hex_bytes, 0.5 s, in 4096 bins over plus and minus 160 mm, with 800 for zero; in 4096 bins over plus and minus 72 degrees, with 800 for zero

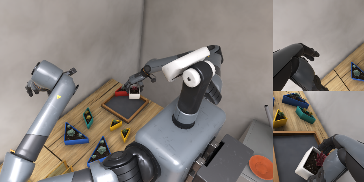R 46 1005 1005, 0 100 0, -100 0 -5, 64, tips 16 7 124, 27 87 125, 6 87 124, -13 42 57. L -307 648 588, 0 100 0, 73 -1 -68, 96, tips 17 13 122, 29 -106 123, 6 -107 125, -18 -107 121. Base. Camera 1117, 4 71 70, 100 -6 0

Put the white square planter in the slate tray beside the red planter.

7658F08247F97FF7807CD800800800800800800800800800800800800800800800800800800000800800800800800800800800800800800800800800800
